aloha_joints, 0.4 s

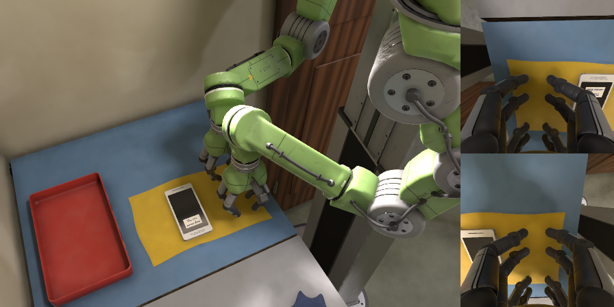R joints -34 -65 79 85 137 124 -17, 274 -69 40, 0 0 -100, -99 -13 0, 27, tips 18 -22 147, 18 21 146, -18 21 147, -18 -21 147. L joints -41 -45 52 103 125 142 -7, 259 43 40, 0 0 -100, 99 13 0, 28, tips 18 22 147, 18 -22 147, -18 -22 147, -18 22 147. Torso joints 816. Base. Camera 443 539 820, -19 -63 -75, -96 28 1
[-0.710, -0.791, 0.915, 1.791, 2.179, 2.473, -0.126, 0.22, 0.018, 0.022, 0.147, 0.018, -0.022, 0.147, -0.018, -0.022, 0.147, -0.018, 0.022, 0.147, -0.590, -1.126, 1.380, 1.484, 2.385, 2.161, -0.294, 0.21, 0.018, -0.022, 0.147, 0.018, 0.021, 0.146, -0.018, 0.021, 0.147, -0.018, -0.021, 0.147, 0.816, 0.000, 0.000, 0.000]

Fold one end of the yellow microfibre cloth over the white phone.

[-0.704, -0.766, 0.877, 1.751, 2.253, 2.370, -0.057, 0.22, 0.018, 0.022, 0.147, 0.018, -0.022, 0.147, -0.018, -0.022, 0.147, -0.018, 0.022, 0.147, -0.568, -1.056, 1.286, 1.481, 2.410, 2.119, -0.290, 0.22, 0.018, -0.022, 0.146, 0.018, 0.022, 0.147, -0.018, 0.022, 0.147, -0.018, -0.022, 0.147, 0.814, 0.000, 0.000, 0.000]
